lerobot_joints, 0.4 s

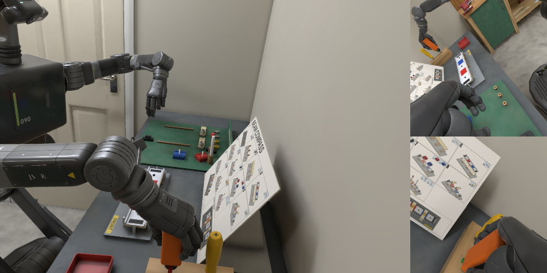R joints 96 33 -79 48 89 -62 -1, 703 -262 156, -1 9 -100, 96 29 2, 36, tips 14 21 124, 20 72 126, 4 72 125, -12 72 120, -28 68 109. L joints 101 90 -84 114 124 -78 -50, 339 336 162, 0 -1 -100, -26 97 -1, 25, tips 15 -26 125, 24 -67 125, 6 -67 125, -10 -40 66, -21 -39 59. Torso joints 265. Base. Camera 846 -651 593, -23 87 -43, 94 31 11
{"right_j1.pos": 95.8, "right_j2.pos": 32.6, "right_j3.pos": -79.3, "right_j4.pos": 48.0, "right_j5.pos": 89.3, "right_j6.pos": -62.1, "right_j7.pos": -1.3, "right_grip.pos": 37, "right_thumb_x.pos": 13.5, "right_thumb_y.pos": 21.4, "right_thumb_z.pos": 124.2, "right_index_x.pos": 19.7, "right_index_y.pos": 71.6, "right_index_z.pos": 125.5, "right_middle_x.pos": 4.1, "right_middle_y.pos": 72.2, "right_middle_z.pos": 125.2, "right_ring_x.pos": -12.5, "right_ring_y.pos": 72.4, "right_ring_z.pos": 120.1, "right_little_x.pos": -27.7, "right_little_y.pos": 67.6, "right_little_z.pos": 108.9, "left_j1.pos": 101.2, "left_j2.pos": 89.6, "left_j3.pos": -83.5, "left_j4.pos": 114.5, "left_j5.pos": 124.1, "left_j6.pos": -77.9, "left_j7.pos": -49.6, "left_grip.pos": 26, "left_thumb_x.pos": 15.0, "left_thumb_y.pos": -26.4, "left_thumb_z.pos": 124.7, "left_index_x.pos": 24.1, "left_index_y.pos": -66.7, "left_index_z.pos": 125.4, "left_middle_x.pos": 6.3, "left_middle_y.pos": -66.9, "left_middle_z.pos": 125.1, "left_ring_x.pos": -9.5, "left_ring_y.pos": -39.9, "left_ring_z.pos": 65.8, "left_little_x.pos": -21.2, "left_little_y.pos": -39.1, "left_little_z.pos": 59.3, "t1.pos": 265.3, "forward.pos": 0.0, "left.pos": 0.0, "turn_left.pos": 0.0}

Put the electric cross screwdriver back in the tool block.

{"right_j1.pos": 95.8, "right_j2.pos": 32.6, "right_j3.pos": -79.2, "right_j4.pos": 48.0, "right_j5.pos": 89.4, "right_j6.pos": -62.1, "right_j7.pos": -1.3, "right_grip.pos": 23, "right_thumb_x.pos": 13.6, "right_thumb_y.pos": 26.8, "right_thumb_z.pos": 123.2, "right_index_x.pos": 20.4, "right_index_y.pos": 68.6, "right_index_z.pos": 125.1, "right_middle_x.pos": 4.0, "right_middle_y.pos": 71.2, "right_middle_z.pos": 124.7, "right_ring_x.pos": -12.5, "right_ring_y.pos": 72.0, "right_ring_z.pos": 120.1, "right_little_x.pos": -27.6, "right_little_y.pos": 67.5, "right_little_z.pos": 108.9, "left_j1.pos": 100.0, "left_j2.pos": 92.0, "left_j3.pos": -84.2, "left_j4.pos": 115.8, "left_j5.pos": 124.0, "left_j6.pos": -77.0, "left_j7.pos": -51.5, "left_grip.pos": 26, "left_thumb_x.pos": 15.1, "left_thumb_y.pos": -27.2, "left_thumb_z.pos": 123.9, "left_index_x.pos": 24.1, "left_index_y.pos": -66.7, "left_index_z.pos": 125.5, "left_middle_x.pos": 6.3, "left_middle_y.pos": -66.9, "left_middle_z.pos": 125.1, "left_ring_x.pos": -9.6, "left_ring_y.pos": -39.8, "left_ring_z.pos": 65.8, "left_little_x.pos": -21.0, "left_little_y.pos": -39.1, "left_little_z.pos": 59.3, "t1.pos": 265.5, "forward.pos": 0.0, "left.pos": -0.1, "turn_left.pos": 0.0}
